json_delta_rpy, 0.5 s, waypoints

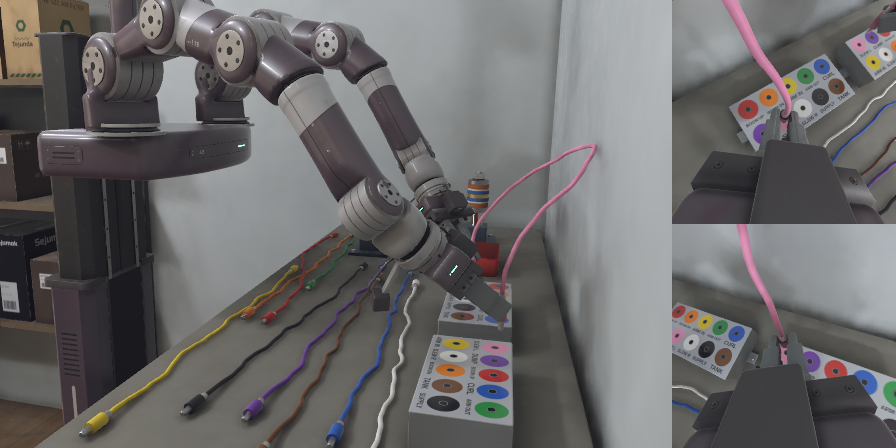R 678 -289 990, 69 37 -62, 49 -87 1, 13. L 625 -26 986, 50 -44 -74, -67 -74 -1, 13. Base. Camera 678 -1088 1257, -26 94 -20, 96 27 0

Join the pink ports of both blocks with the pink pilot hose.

{"right": {"position": {"x": -5.6, "y": -0.4, "z": -18.8}, "rotation": {"roll": 0.5, "pitch": 1.2, "yaw": 0.0}, "grip": 0.00}, "left": {"position": {"x": -3.9, "y": -3.8, "z": -13.0}, "rotation": {"roll": -0.1, "pitch": 0.6, "yaw": 0.0}, "grip": 0.00}, "base": {"forward": 0.0, "left": 0.1, "turn_left": 0.0}}
